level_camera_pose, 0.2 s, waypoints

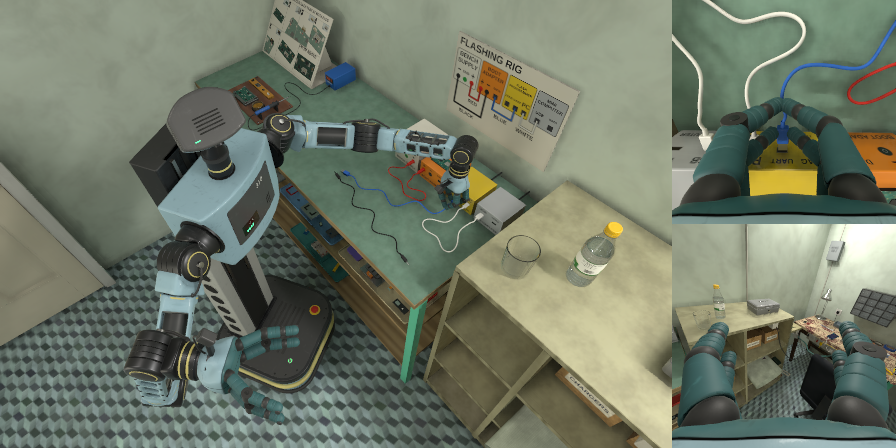R -133 685 228, 99 7 -12, -10 -18 -98, 112, tips 19 -66 131, 19 66 131, -19 66 131, -19 -66 131. L 294 1101 905, -6 100 -4, -61 0 79, 0, tips 18 3 131, 19 -7 132, -19 -14 130, -19 11 130. Base. Camera 1157, -6 80 60, 100 7 0
R467671307599507488490482402112t500500500i500500500m500500500r500500500 L574775476494600496439500579000t500500500i500500500m500500500r500500500 B500500500

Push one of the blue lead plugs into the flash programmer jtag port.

L576775478495600496439500579000t500478486i500534476m500531482r500470482
